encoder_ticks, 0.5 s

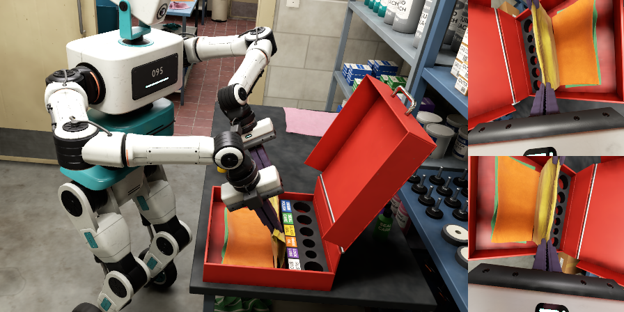R joints 93 40 -90 75 -83 62 -88, 652 -173 134, 36 37 -86, 75 43 50, 2. L joints 108 6 -107 90 -103 80 24, 551 3 134, 50 12 -86, -75 -43 -50, 2. Torso joints 326. Base. Camera 917 -913 780, -41 76 -51, 85 52 9
3102,2499,1028,2897,1109,2752,1043,2,3280,2116,834,3071,877,2954,2316,2,326,0,0,2048

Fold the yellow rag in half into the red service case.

3075,2566,1017,2990,1082,2716,1069,0,3258,2088,821,3109,852,2957,2390,0,326,0,0,2048
